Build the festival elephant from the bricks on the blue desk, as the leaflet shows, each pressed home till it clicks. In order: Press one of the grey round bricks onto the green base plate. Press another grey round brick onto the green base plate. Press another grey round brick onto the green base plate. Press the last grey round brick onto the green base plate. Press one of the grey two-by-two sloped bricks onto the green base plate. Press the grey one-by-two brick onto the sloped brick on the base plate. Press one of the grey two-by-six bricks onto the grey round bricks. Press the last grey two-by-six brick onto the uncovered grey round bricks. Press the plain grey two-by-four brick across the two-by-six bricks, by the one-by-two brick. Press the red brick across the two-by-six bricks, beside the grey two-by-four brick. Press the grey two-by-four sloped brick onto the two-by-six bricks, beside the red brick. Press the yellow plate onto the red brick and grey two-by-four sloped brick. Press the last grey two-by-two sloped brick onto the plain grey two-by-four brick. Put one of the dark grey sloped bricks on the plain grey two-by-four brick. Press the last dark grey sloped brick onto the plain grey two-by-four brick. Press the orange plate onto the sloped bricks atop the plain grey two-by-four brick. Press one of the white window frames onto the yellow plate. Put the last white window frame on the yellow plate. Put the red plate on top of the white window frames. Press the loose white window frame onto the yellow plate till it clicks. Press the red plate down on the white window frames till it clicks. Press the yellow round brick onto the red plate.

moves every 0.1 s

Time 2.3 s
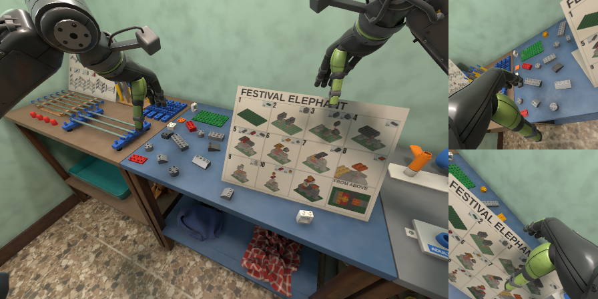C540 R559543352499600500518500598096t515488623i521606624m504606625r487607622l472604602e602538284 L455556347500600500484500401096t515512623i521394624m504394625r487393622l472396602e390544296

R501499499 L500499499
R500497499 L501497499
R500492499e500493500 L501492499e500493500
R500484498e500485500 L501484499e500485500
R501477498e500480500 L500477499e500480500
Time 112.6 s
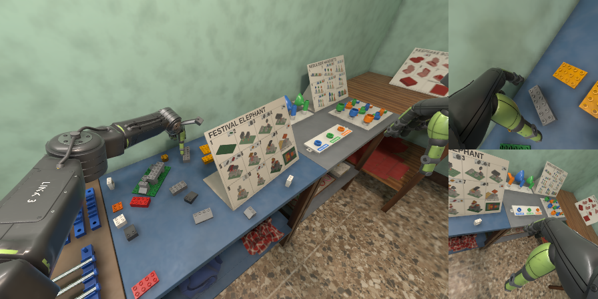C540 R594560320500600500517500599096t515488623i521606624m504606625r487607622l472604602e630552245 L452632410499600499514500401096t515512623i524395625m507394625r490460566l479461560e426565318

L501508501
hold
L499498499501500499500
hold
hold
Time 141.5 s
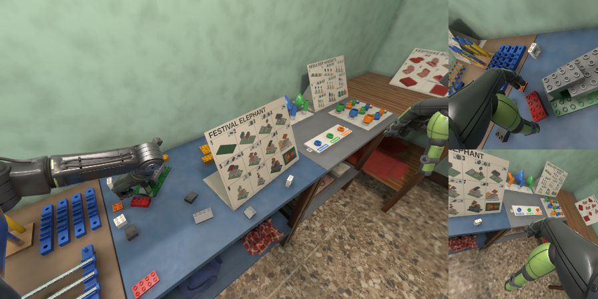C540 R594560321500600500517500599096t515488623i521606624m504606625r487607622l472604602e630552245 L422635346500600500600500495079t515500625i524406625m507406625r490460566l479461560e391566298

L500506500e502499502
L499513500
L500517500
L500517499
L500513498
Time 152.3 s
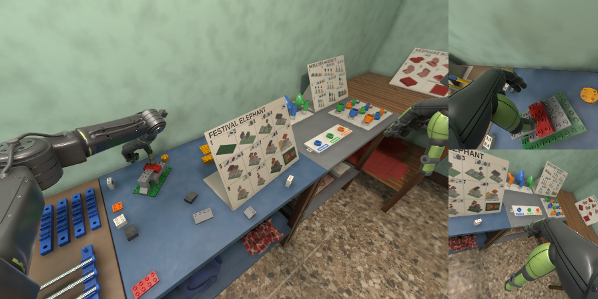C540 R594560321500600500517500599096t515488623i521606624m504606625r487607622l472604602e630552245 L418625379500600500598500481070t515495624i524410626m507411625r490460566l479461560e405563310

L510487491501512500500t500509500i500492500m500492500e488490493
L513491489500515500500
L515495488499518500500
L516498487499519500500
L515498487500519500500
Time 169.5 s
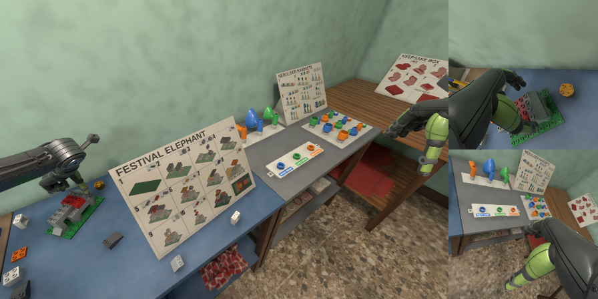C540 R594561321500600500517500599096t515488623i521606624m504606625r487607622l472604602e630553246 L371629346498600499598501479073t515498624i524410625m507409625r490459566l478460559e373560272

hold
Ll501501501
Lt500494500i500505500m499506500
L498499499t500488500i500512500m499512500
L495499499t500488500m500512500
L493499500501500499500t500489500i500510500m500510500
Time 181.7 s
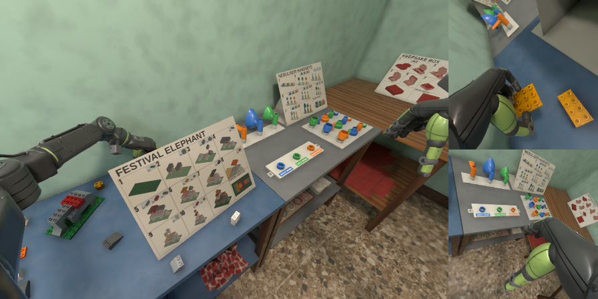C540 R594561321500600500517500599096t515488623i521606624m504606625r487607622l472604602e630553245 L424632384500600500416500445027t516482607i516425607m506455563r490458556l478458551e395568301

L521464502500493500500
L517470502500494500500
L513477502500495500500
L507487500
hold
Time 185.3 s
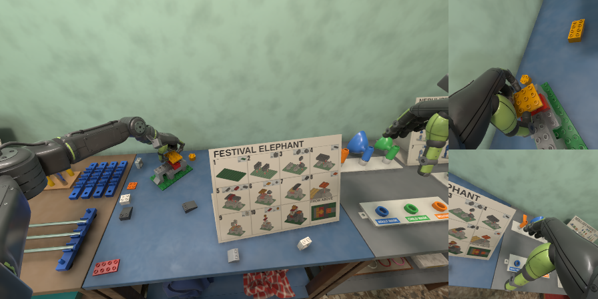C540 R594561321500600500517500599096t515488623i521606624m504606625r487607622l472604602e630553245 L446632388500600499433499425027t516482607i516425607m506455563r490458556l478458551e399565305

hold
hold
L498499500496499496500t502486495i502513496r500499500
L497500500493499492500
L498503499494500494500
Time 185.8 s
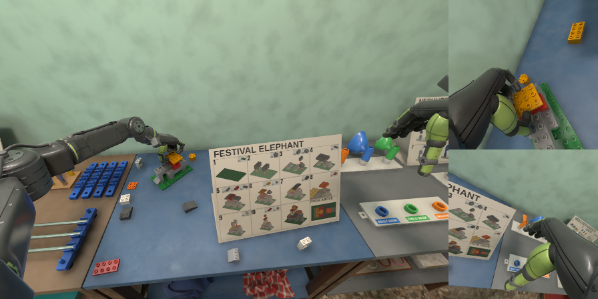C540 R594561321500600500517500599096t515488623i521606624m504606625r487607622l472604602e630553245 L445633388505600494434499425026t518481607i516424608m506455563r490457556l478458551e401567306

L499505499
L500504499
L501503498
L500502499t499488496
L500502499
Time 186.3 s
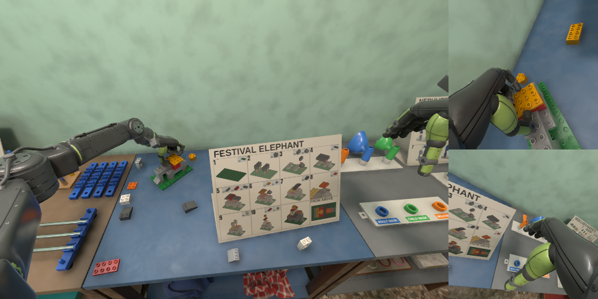C540 R594561321500600500517500599096t515488623i521606624m504606625r487607622l472604602e630553245 L446635388507599492434499425026t518481607i516424608m506455563r490457556l478458551e402569306

hold
hold
L499502499500500500500
hold
hold
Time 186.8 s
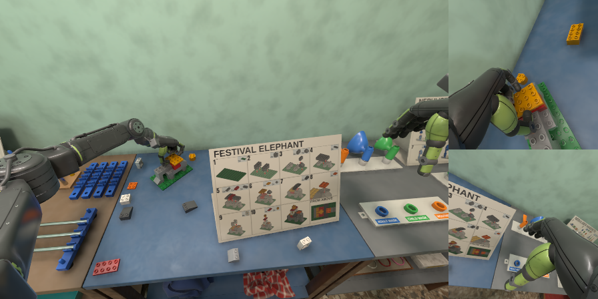C540 R594561321500600500517500599096t515488623i521606624m504606625r487607622l472604602e630553245 L446635389508599493434500425026t518481607i516424608m506455563r490457556l478458551e402569307

L499499499e501496501
L499498499
L499497499500502500500
L499498498500505500500
L499499498
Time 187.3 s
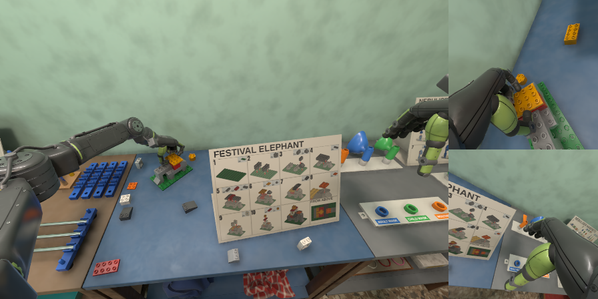C540 R594561321500600500517500599096t515488623i521606624m504606625r487607622l472604602e630553245 L445635388507599492431499428026t518481607i516424608m506455563r490457556l478458551e402569307

L499500498t498488496i502514495
L499501499
L499502499
hold
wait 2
L499500499t499494498i501507498
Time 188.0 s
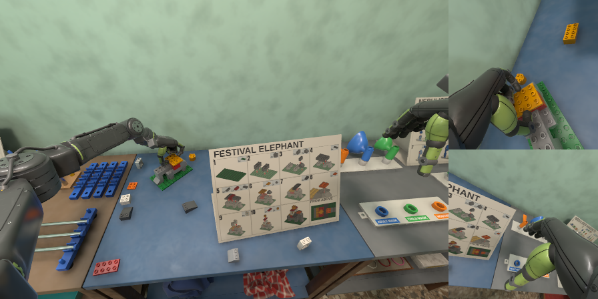C540 R594561321500600500517500599096t515488623i521606624m504606625r487607622l472604602e630553245 L445635388507599492431499428026t517481607i516424608m506455563r490457556l478458551e402569307

L499499499t500499500i500501500
L499497499t499502501i500498500
L499495499t499504503i499495503
L500492499t498507505i499494505m500501503r500501502l500501501
L500490498m500500506r500500504l501503503
L500488498m500500506r500501504l501502505
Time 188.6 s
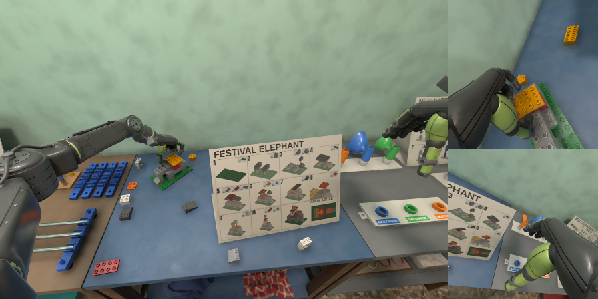C540 R594561321500600500517500599096t515488623i521606624m504606625r487607622l472604602e630553245 L445633388507599492431499428035t516487612i515418613m506456566r490458558l478460552e402568306

L500488499m500500506r500503504
Lm500501505r500503504l500500502
L500497499m500501504r500501505l500500502
hold
L500498499r500500502l500500502
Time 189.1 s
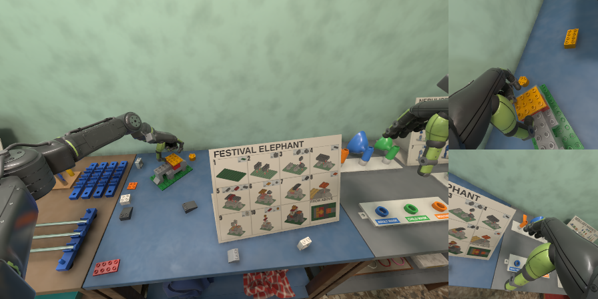C540 R594561321500600500517500599096t515488623i521606624m504606625r487607622l472604602e630553245 L445630388507599492431499428036t515488612i515418613m506457573r490460565l479461557e401567306

Lm500500501r500500501l500500502
hold
L500497499l501500502
L500492499
L500491499
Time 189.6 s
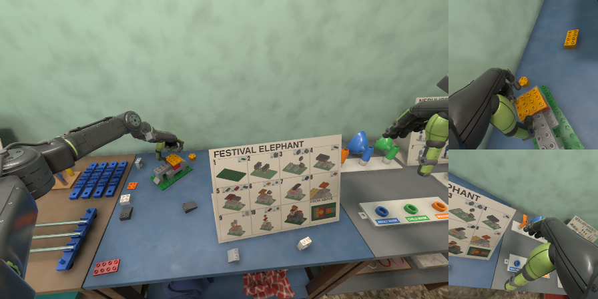C540 R594561321500600500517500599096t515488623i521606624m504606625r487607622l472604602e630553245 L445628388507599492431499428036t515488612i515418613m506457574r490460566l479461560e401566306

L500494499
hold
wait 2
Lt500501501i500499502m500500501
Lt501505505i501494507m500499511
Lt501512510i503485511m499490531
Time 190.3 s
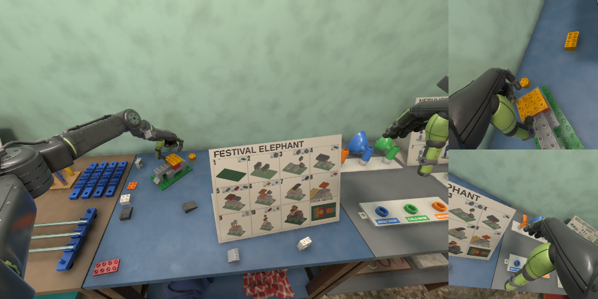C540 R594561321500600500517500599096t515488623i521606624m504606625r487607622l472604602e630553245 L445627388507599492431499428039t515490614i515415616m506457578r490460566l479461560e401566306

Lt498518510i507481509m499462546
Lt500518505i506485503m501441537
Li506494500m501456518
Lt500505499i503499500m501475501
Lm500489499
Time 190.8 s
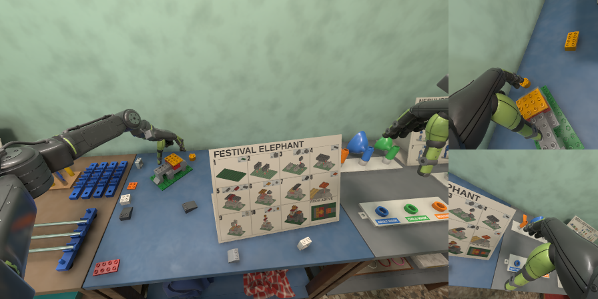C540 R594561321500600500517500599096t515488623i521606624m504606625r487607622l472604602e630553245 L445627388507599492431499428096t516512623i523396625m506401626r490460566l479461560e401566306

hold
hold
L501499500t500488501i500511501m500512500
L502499501501500501500m500512500
L503499501502500501500t500486501i500512500m500512500
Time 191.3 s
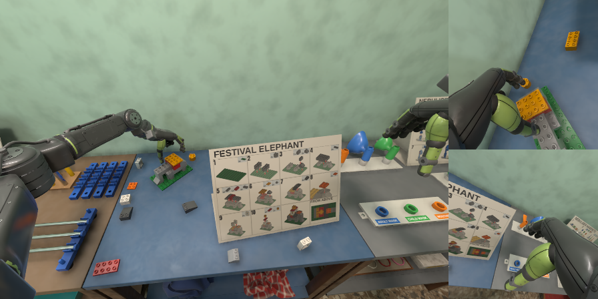C540 R594561321500600500517500599096t515488623i521606624m504606625r487607622l472604602e630553245 L446627389506600493431499428081t515501624i524405626m506405625r490460566l479461560e401566307

L503499501502500501500t500488500i500511500m500512500
L503499502501500501500t500487500i500511500m500512500
L504499502501500501500t500488500i500512500m500512500
L503499502501500501500t500489500i500511500m500511500
L503500502502500501500t500495500i500502500m500503500l500500499
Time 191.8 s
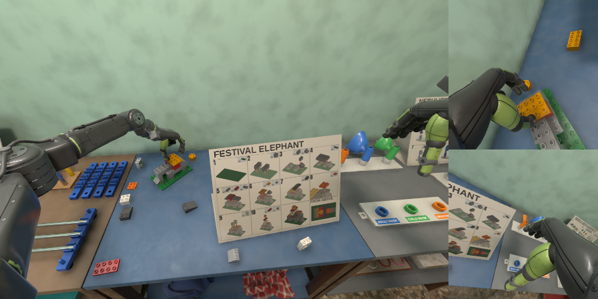C540 R594561321500600500517500599096t515488623i521606624m504606625r487607622l472604602e630553245 L447628390504600495431499428045t515483624i524423626m506423625r490460566l479461560e402566307

L503499502502500501500t500499500i500504500m500504500l500500499
L503500501501500501500t500499500
L503499501501500501500t501491499i499507499m500506499r500499498l500500499
L503499501501500501500t500497500i500502500m500502500r500499500l500500501
L503499502502500501500t500501500i500499500m500499500r500500501l500500501
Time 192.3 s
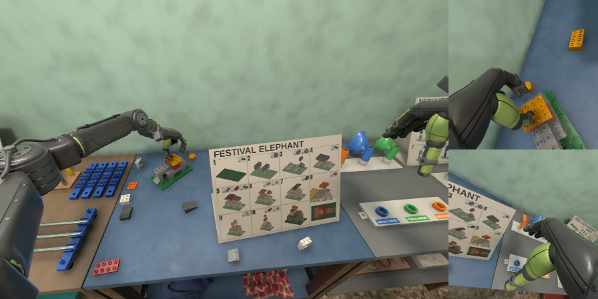C540 R594561321500600500517500599096t515488623i521606624m504606625r487607622l472604602e630553245 L449628392503600497431500428036t515478624i523427625m506427625r490459565l479461559e404566308

L503500502t499503500
L503500501501500501500
L502499501501500502500
L502499502
L503500502501500501500
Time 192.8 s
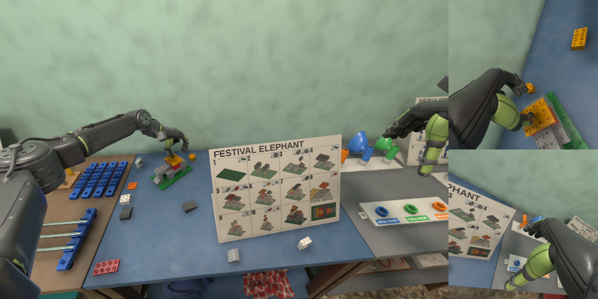C540 R594561321500600500517500599096t515488623i521606624m504606625r487607622l472604602e630553245 L450628393500600499431500428041t515481624i524425625m506425625r490460566l479461560e405565309

L502502500
L500505499501500500500
L499509499
L499515499e504505501
L499521499t501500501
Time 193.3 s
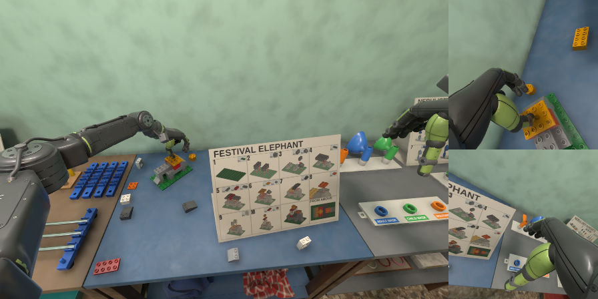C540 R594561321500600500517500599096t515488623i521606624m504606625r487607622l472604602e630553246 L451629395500600501431501428042t514483624i524425625m506425625r490460566l479461560e406566311

L498526498t501499501
L497527498t502498501
L496528498t503497501
L496529498t503496501
L496527497t503495501
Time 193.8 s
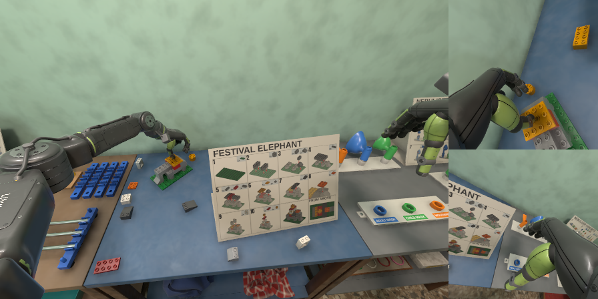C540 R593561322499600501517500599096t515488623i521606624m504606625r487607622l472604602e629553248 L451630396499600500431499427044t513484624i524425625m506425625r490460566l479461560e408567313

L496519497t504495501
L496510498t504494501
L497500498
L499492498t503496501
L500491498
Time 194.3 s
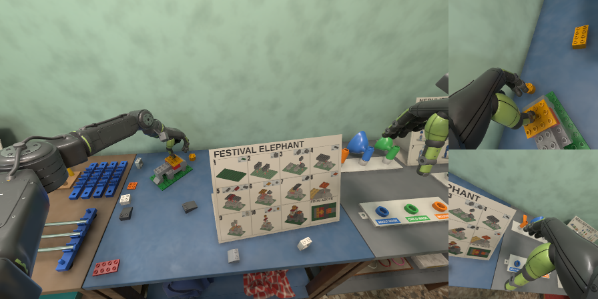C540 R594561321500600500517500599096t515488623i521606624m504606625r487607622l472604602e630553245 L451628394499600499431499428038t517478625i524425625m506425625r490460566l479461560e407565309

Lt499501500
Lt498503499
hold
L499497499t499503499i500499500
L499490496t499502500
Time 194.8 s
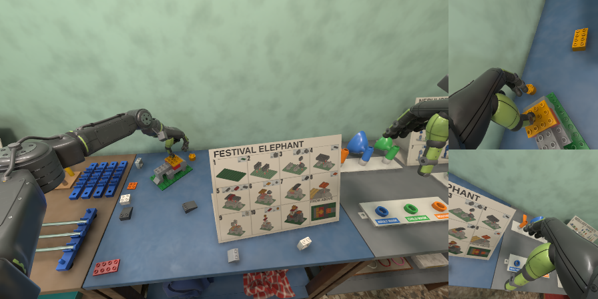C540 R594561321500600500517500599096t515488623i521606624m504606625r487607622l472604602e630553245 L451627393500600500431500428041t515481624i524425625m506425625r490460566l479461560e405565309

L500481491
L499474480500501500500e482482490
L499471468
L499470460
L500471455
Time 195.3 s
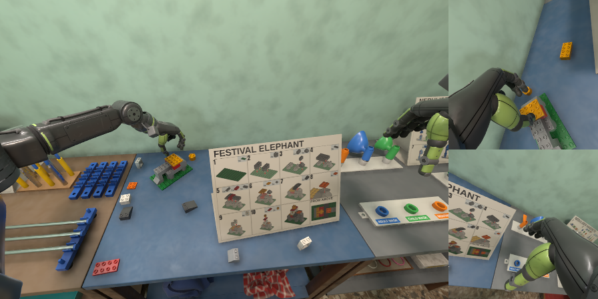C540 R594561321500600500517500599096t515488623i521606624m504606625r487607622l472604602e630553245 L451613379500600501430500429043t515482624i524424625m506425625r490460566l479461560e394556302

L502473453
L504474452499499500500
L506475452499498500500
L508476452499497500500e483492477
L511478451499496500500e486490479
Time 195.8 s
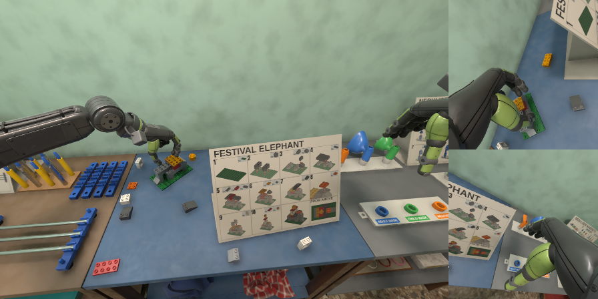C540 R594561321500600500517500599096t515488623i521606624m504606625r487607622l472604602e630553245 L454600354500600501433500426043t515482624i524424625m506425625r490460566l479461560e381551287

L514479452499495500500e489493483
L519482452499492500500
L523484454500490500500
L529488457500488500500
L534492460499486500500
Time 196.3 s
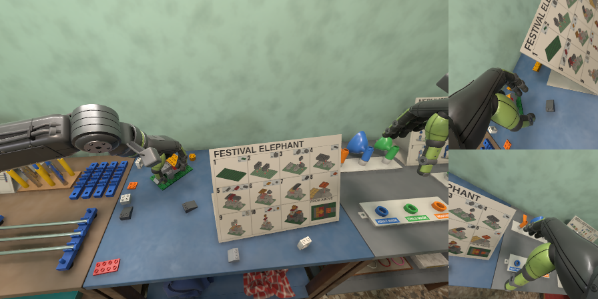C540 R594561321500600500517500599096t515488623i521606624m504606625r487607622l472604602e630553246 L466592330500600501447501415043t515482624i524424625m506425625r490460566l479461560e379548284

L539498463499484500500
L541503466499482500500e543478545
L542509470499481500500
L542515473500481500500
L540523476500482499500
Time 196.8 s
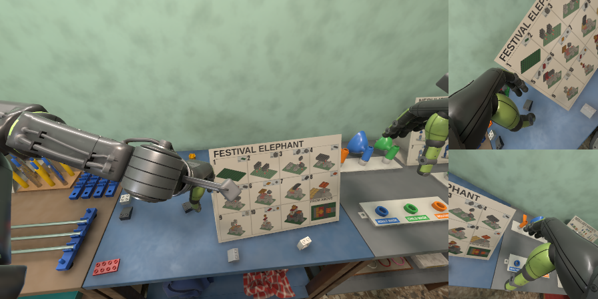C540 R594561321500600500517500599096t515488623i521606624m504606625r487607622l472604602e630553245 L487597314499600501477500403043t515482624i524424625m506425625r490460566l479461560e404539307

L537529478500483499500
L532536480499484499500e573517527
L527541481499486500500e565525519
L522545483500489500500e557531511
L517547486501491499500e547530505
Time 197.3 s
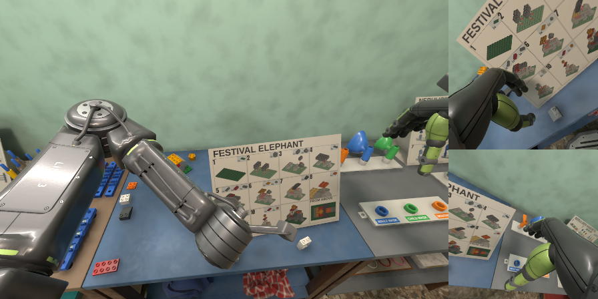C540 R593561321500600500517500599096t515488623i521606624m504606625r487607622l472604602e629553245 L503618304500600500502500400043t515482624i524424625m506425625r490460566l479461560e441549321

L511544489500494499500e534528501
L506538492500496500500e521526500
L502530495500498500500e512522499
L501520497e507514499
L500510498500499499500
